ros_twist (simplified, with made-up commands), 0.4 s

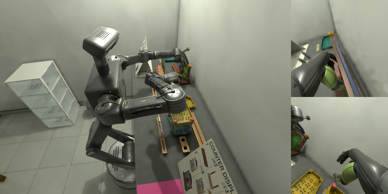R 454 86 286, 52 14 -84, 81 22 54, 39, tips 15 20 124, 23 74 125, 7 74 125, -10 40 66, -21 39 59. L 637 555 130, 41 -3 -91, 4 -100 5, 48, tips 15 -3 124, 15 -88 125, 6 -45 64, -10 -42 57, -22 -42 52. Base. Camera 226 -681 925, 0 72 -69, 99 -9 -8

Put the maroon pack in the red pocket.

right_twist: {linear: {x: 0.000, y: 0.000, z: 0.000}, angular: {x: 0.00, y: 0.00, z: 0.00}}
right_gripper: {position: 0.039}
right_thumb: {thumb_x: 0.000, thumb_y: 0.000, thumb_z: 0.000}
right_index: {index_x: 0.000, index_y: 0.000, index_z: 0.000}
right_middle: {middle_x: 0.000, middle_y: 0.000, middle_z: 0.000}
right_ring: {ring_x: 0.000, ring_y: 0.000, ring_z: 0.000}
right_little: {little_x: 0.000, little_y: 0.000, little_z: 0.000}
left_twist: {linear: {x: -0.005, y: 0.000, z: -0.001}, angular: {x: -0.02, y: -0.06, z: 0.00}}
left_gripper: {position: 0.033}
left_thumb: {thumb_x: 0.000, thumb_y: 0.000, thumb_z: 0.000}
left_index: {index_x: 0.000, index_y: 0.000, index_z: 0.000}
left_middle: {middle_x: 0.000, middle_y: 0.000, middle_z: 0.000}
left_ring: {ring_x: 0.000, ring_y: 0.000, ring_z: 0.000}
left_little: {little_x: 0.000, little_y: 0.000, little_z: 0.000}
cmd_vel: {linear: {x: 0.000, y: 0.000}, angular: {z: 0.000}}
